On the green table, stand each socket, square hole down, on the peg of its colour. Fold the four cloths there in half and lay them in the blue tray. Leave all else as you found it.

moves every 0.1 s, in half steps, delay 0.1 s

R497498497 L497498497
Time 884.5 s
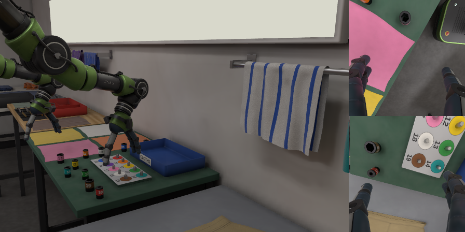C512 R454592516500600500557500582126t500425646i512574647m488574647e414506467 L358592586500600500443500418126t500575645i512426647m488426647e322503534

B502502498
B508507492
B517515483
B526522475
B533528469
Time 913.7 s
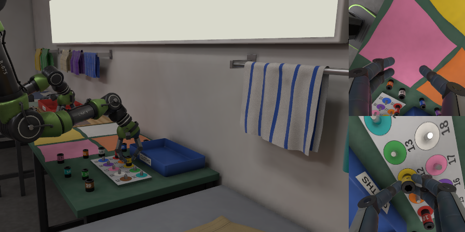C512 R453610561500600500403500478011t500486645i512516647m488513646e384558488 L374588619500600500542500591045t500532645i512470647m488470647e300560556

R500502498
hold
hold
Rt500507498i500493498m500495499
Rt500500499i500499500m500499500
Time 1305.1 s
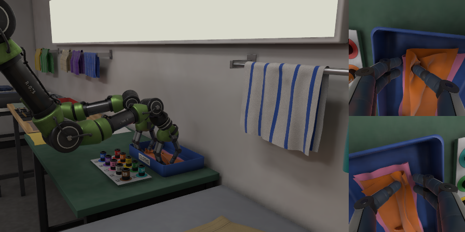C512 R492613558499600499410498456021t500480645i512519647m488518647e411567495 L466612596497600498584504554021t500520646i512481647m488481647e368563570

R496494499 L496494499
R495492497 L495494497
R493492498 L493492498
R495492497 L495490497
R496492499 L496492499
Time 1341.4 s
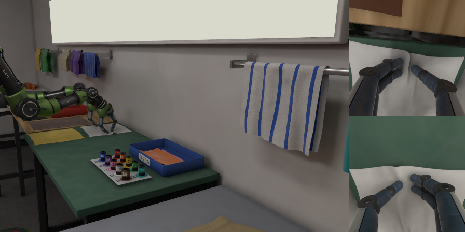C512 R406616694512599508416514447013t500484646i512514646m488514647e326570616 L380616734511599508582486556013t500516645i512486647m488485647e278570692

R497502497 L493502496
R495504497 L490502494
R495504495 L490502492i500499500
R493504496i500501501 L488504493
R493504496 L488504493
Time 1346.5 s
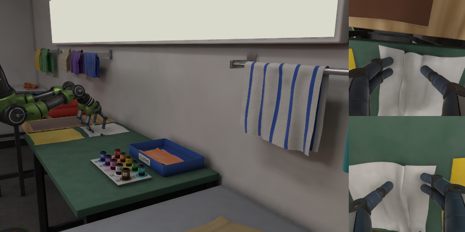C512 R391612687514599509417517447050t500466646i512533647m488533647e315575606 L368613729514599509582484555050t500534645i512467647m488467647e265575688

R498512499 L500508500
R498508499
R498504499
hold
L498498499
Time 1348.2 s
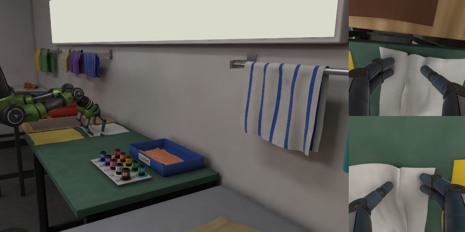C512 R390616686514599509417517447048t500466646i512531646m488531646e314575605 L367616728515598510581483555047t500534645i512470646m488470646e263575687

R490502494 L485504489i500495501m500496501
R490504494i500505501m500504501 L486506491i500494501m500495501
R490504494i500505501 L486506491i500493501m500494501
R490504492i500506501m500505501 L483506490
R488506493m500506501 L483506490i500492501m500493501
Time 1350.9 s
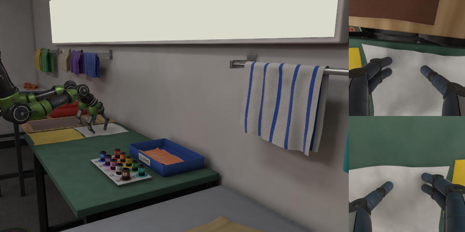C512 R394613688507600505416509446051t500466646i512534647m488534647e319574609 L368614728507600505583492555051t500534645i512466647m488466647e267574688

R535498516496500507500 L535498518495500505500
R535500516496500507500 L535502518496500507500
R535504516496500507500 L535504518496500507500
R528510516 L528510516497500505500
R519516510499500502500 L516516508499500502500
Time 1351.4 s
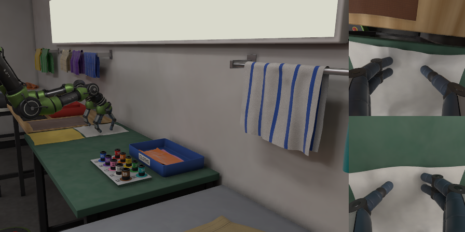C512 R401614692502600501416502446050t500466646i512533646m488533647e328569617 L375614732502600501583498556050t500534645i512467647m488467647e278569693

R507518504 L505520503
R500516500 L500516500
R498510499
hold
hold
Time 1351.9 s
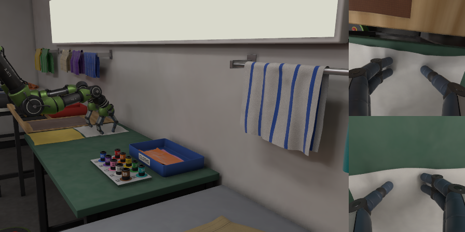C512 R403617693501600501416501446049t500466646i512532646m488533646e330567619 L378617733500600501583499556050t500534645i512467646m488467646e281568694

Rt500505500i500497501m500496500 L500508500t500496500i500504500m500504500
R502504500t500512499i500489500m500488500 L500508500t500488500i500512500m500512500
R504504501t500513499 L502506501t500488500
R507504504t500507500i500501500m500489500 L507506504t500495500i500501500m500501500
R510504506t500504499i500494499m500498499 L510506506t500496499i500507499m500506499
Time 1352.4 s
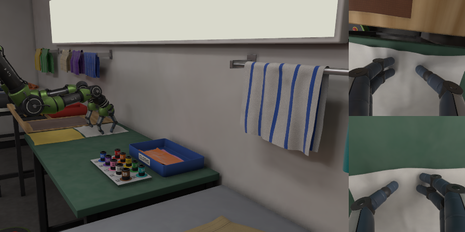C512 R403617693500600500416500446032t500477645i512531647m488523647e330567620 L378617733500600500583500556035t500523645i512470647m488473647e282567694

R510506506t500508497i500488498m500495498 L510504506t500491497i500513498m500509498
R507504504t500501500i500498500m500499500 L508504506t500488496i500517497m500514497
R507504504t500503499i500494499m500496499 L508504506
R507504504t500506498i500490498m500493498 L507502504500500498500t500493498i500511497m500507498
R500498498500500500500t500509497i500487498m500492498 L500498498500500500500t500506503i500497501m500499502
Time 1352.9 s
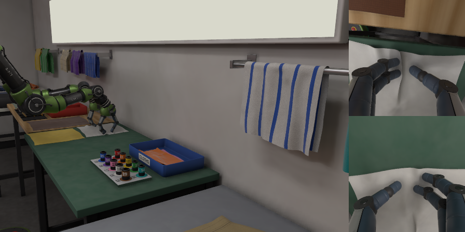C512 R405617694500600500416500446027t500482644i512536647m488518645e332566621 L380617734500600500583500556013t500512642i512480645m488483644e284566695

Ri500486498 L495498497t500505503i500497502
R495498497t500505499i500490499m500495500 Lt500499501i500501501m500502501
Rt500505499i500494499m500496499 Lt500491497i500507499m500506498
Rt500504499i500495499m500496499 Lt500490496i500508498m500507498
Rt500489504i500502502m500509503 Lt500508502i500499501m500496501
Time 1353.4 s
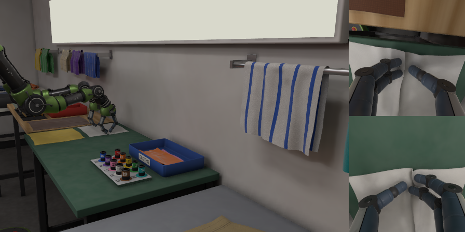C512 R405617694500600500416500446005t500493641i512521644m488509643e332566621 L379617734500600500583500556007t500509642i512484645m488487644e283566695

Ri500498503
Ri500498502 Lt500510504i500496502m500494502
Li500497502
Ri500497500 Lt500503501m500498501
Ri500497500 Lt500503501i500497501
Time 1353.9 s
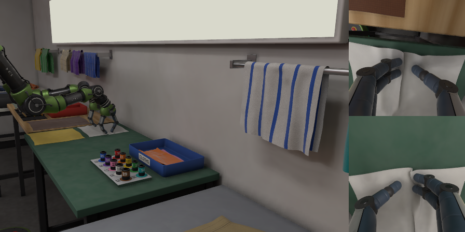C512 R405617694500600500416500446020t500481645i512520647m488517646e332566621 L380617734500600500583500556017t500517645i512483646m488483646e283566695

R500500500i500496500m500503501 Lt500503501i500497501
R500498500i500496499 Lt500503501
R500496500 Li500497501
R500492500i500496499 Lt500504501i500496501
R500486498501500498500i500497499
R498482499i500499499 Lm500499501
R495480497i500501500m500501500
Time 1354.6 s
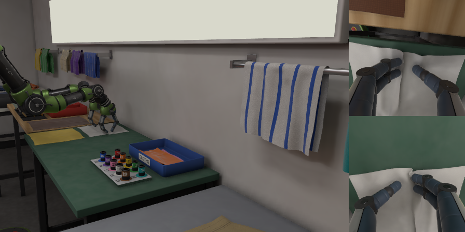C512 R405616694500600500416500446019t500481645i512516646m488519647e332566621 L380617734500600501583500556019t500519645i512482646m488482646e283566695

R495480497m500499500
R492484494501500498500i500502501 Li500497501
R492488494
R493492496
hold
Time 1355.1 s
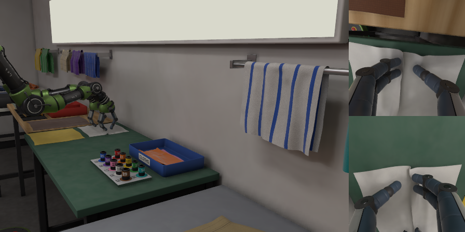C512 R404612693502600501416502446020t500481645i512517647m488518647e330567620 L380617734500600500583500556021t500520646i512481647m488482647e283566695

Lt500502501i500498501
hold
hold
R495500497t500492501i500508500m500508500 Lt500501501
R493498496t500485501i500515500m500515500
R488498495501500498500 Lt500501500
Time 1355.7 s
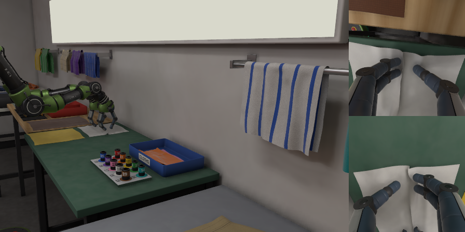C512 R404612693502600501416502446023t500479645i512519647m488520647e330567620 L380617734500600501583500556021t500520646i512481647m488482647e283566695

R484498492503500495500t500492500 Li500499501m500499500
R479498491503500495500
R477498489505500495500 Li500499500
R477498489505500495500
R474498488504500493500 Lm500499500
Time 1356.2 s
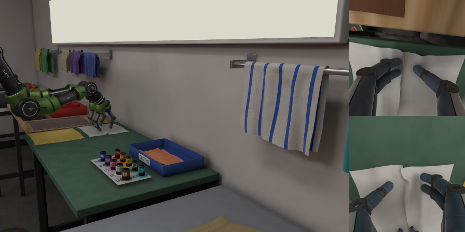C512 R401611692505600503416506446049t500466646i512532647m488533647e326570616 L380617734500600501583500556021t500520646i512482647m488482647e284566695

R474498488502500493500
R474498488502500493500
R474498488503500495500
R475498490505500495500 Lt500500501i500500501m500499500
R475500490505500495500 Lt500500501
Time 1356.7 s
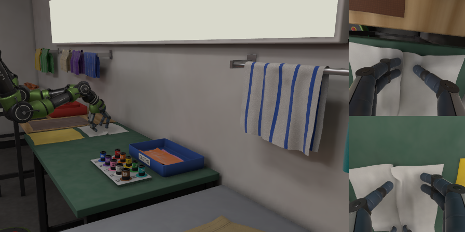C512 R395611689510599506416512447049t500466646i512533647m488533647e320573611 L380617734500600501583500556021t500520646i512481647m488482647e283566695

R477502489504500493500 Lt500500499
R479506491 Lt500500499m500501500
R484514492503500495500 Li500500499m500501500
R488516495
R495518497 Li500499500
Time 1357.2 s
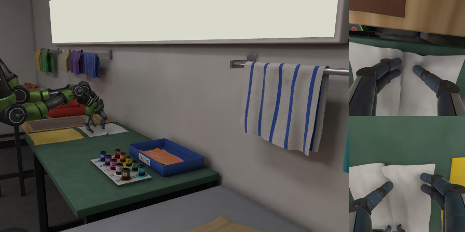C512 R390613687514599509417517447049t500466646i512533647m488533647e315575606 L379617734500600501583500556021t500520645i512482646m488482647e284566695

R498514499
hold
R498504499
Lt500499501
Lm500501500
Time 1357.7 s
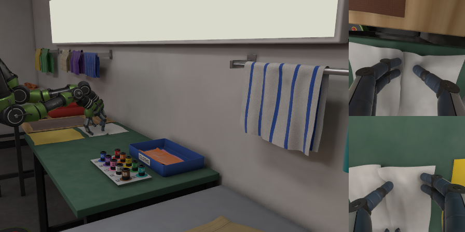C512 R390615687515598509417517447049t500466646i512533647m488533647e314575605 L380617734500600500583500556021t500519645i512482646m488481647e284566695

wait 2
R500500500
Li500501500
R500502500
R500504500 Lt500501500
hold
R495502497
R493502496
R490502492m500500499 Lt500500499
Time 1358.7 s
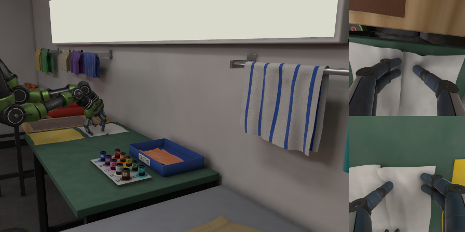C512 R390615687514599509417517447050t500466646i512533647m488533647e315575605 L380617734500600501583499556020t500519646i512482647m488482647e283566695

R488502493i500502500
R488502493 Li500501500m500499500
R488502493i500504500
R488504493m500502501
R488504493i500505501
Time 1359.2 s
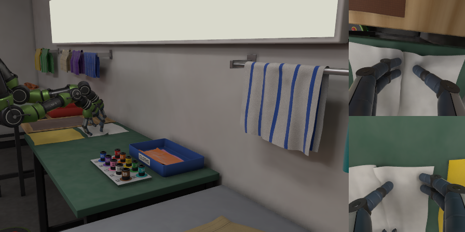C512 R388616686515598510417517447047t500466646i512530646m488531646e313576603 L380617734500600500583500556020t500519645i512482647m488482646e284566695

R488502493i500506501m500503501
R488504493m500505501
R488504493i500507501m500506501
R490504492i500508501 Lt500500501
Ri500508502m500507502
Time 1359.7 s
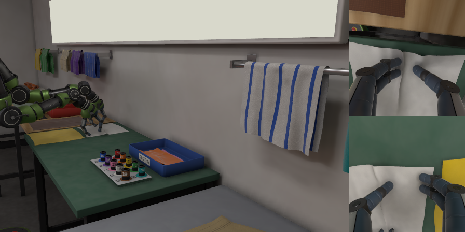C512 R386616684515598510417518447047t500466646i512530646m488530646e311576601 L380617734500600500583500556020t500519645i512482647m488482646e284566695

Ri500508502
Ri500508502m500507502
Ri500509501m500508501
R498506499i500509501
Rm500508501
Ri500509501m500508501
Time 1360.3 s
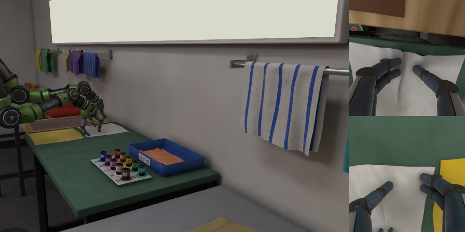C512 R386616684515598510417518447048t500466646i512532646m488531647e311577601 L380617734500600501583500556020t500519646i512482647m488482646e284566695

Rm500508501
R497504497
R500500498m500508501
R502492500498500500500m500508501
R509488504
R519488510498500500500
R526490514499500502500i500496500m500497500 Li500501500
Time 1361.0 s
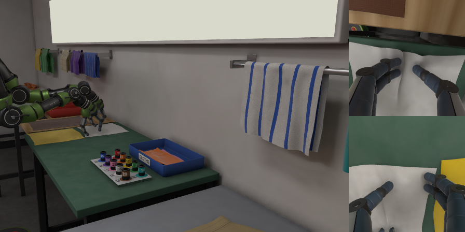C512 R387614684514599509417517447056t500466646i512540647m488539648e312576602 L380617734500600501583500556020t500519646i512482647m488482646e284566695

R531494517499500502500i500493499m500494499
R532496515499500502500
R533498517499500502500 Lt500501500
R533498517499500502500
R531498517499500502500m500499500
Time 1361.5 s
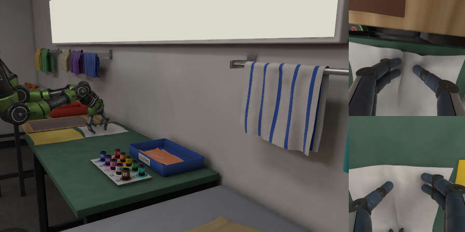C512 R394614688512599507416514447050t500466646i512534646m488534647e318574608 L380617734500600501583500556020t500519645i512482647m488482646e284566695

R532498515499500502500
R532498515499500502500
R530500515499500502500
R526504512499500502500
R519510510499500502500
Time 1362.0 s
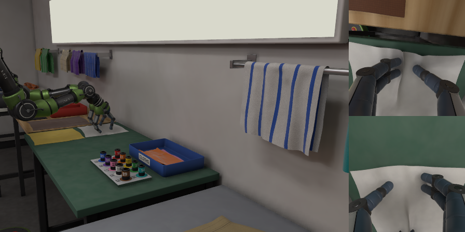C512 R401614692510599506416511447050t500466646i512533646m488533647e324571614 L380617734500600501583500556020t500519645i512482647m488482646e284566695

R510510506
R502510501
hold
hold
hold
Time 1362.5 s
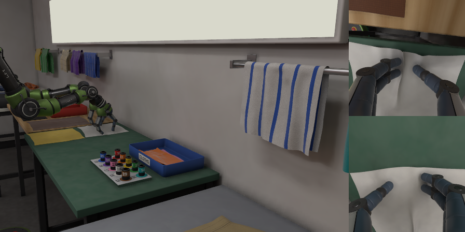C512 R403616693509599505416510447050t500466646i512533646m488533647e326570616 L380617734500600501583500556020t500519645i512482647m488482646e284566695

hold
R500500500
R500502500
R500504500
hold
R502502501
R505502503i500499500m500499500 L500502500
R509502504
R510502506
R510500506m500497500
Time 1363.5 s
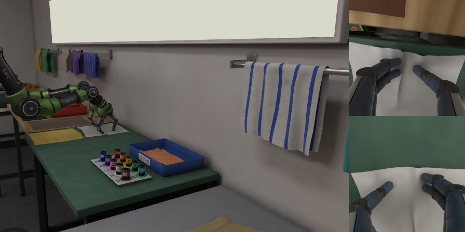C512 R404616693508600505416510447051t500466646i512534646m488535647e327569617 L380617734500600501583500556020t500519645i512482647m488482646e284566695

R510500506i500498501m500496500
R510502506 Lt500500501
R510502506
R510502506i500495500m500499500 Li500501499
R512502505m500501500
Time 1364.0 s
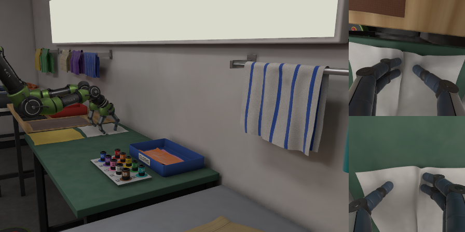C512 R406616695508600505416510447051t500466646i512537647m488532647e329568619 L380617734500600501583500556020t500519646i512482647m488482646e284566695

R512500505i500494499 Li500499500
R509500504i500496499 Lt500501500i500499501
R510500506
R508498506i500498500 Lt500502500
R505498503
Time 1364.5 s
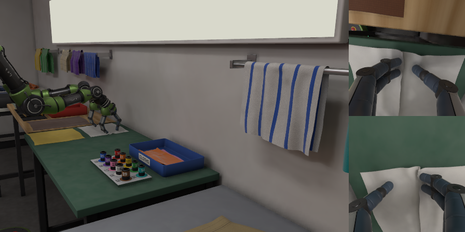C512 R408616696508600505416510447049t500466646i512531646m488533647e331567620 L380617734500600501583500556019t500518646i512482646m488482646e284566695

Ri500502500m500499500 Lt500502500i500499500
hold
Ri500502500
Ri500502500
Rt500505500i500496500m500496500
R496498499t500513500i500488500m500488500 Li500498501m500500501
R493498496499500502500t500513500m500488500 L498502499499500502500
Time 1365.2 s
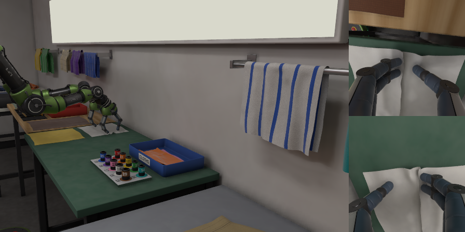C512 R409616697509599505416510447048t500467646i512532646m488532647e331566621 L380617734500600500583500556020t500519645i512483646m488482646e284566695

R492498494497502505500i500488500m500488500 Lt500502501
R492498494496502507500t500506500i500495500m500494500 L498502499499500502500
R493498496496500507500t500502500i500499500m500499500 L498502499499500502500
R491498496496500507500t500506498i500497499m500497499
R491500496496500507500t500501500i500498500m500498500 L498502500497500503500m500499500
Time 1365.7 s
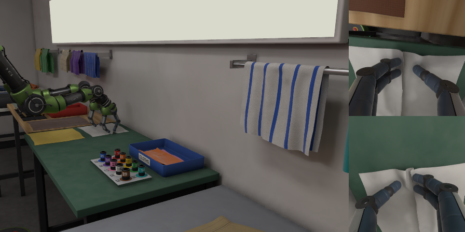C512 R408616696505600503415506447020t500481646i512519647m488519647e332566621 L380617734499600500583501556020t500519645i512482647m488483647e284566695

R490500494496500507500t500503499i500498499m500497499 Li500499500
R492500494496500507500t500499500i500499500m500499500
R492498494496500507500t500499500 L498500499499500502500i500501500
R495500497496500507500
L500500498497500503500
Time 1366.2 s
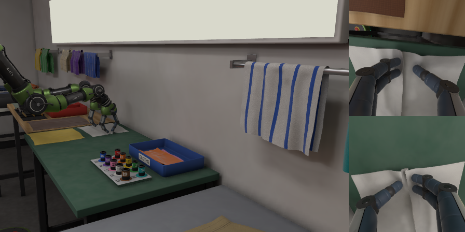C512 R406616695499600499415499447016t500483645i512516646m488517646e333565622 L380617734497600498583503556021t500519645i512481647m488482647e285565696

R498502499497500505500
R498502499 L498502500499500502500
R500500498499500502500 L498502499
R500500498 Lt500501501
hold
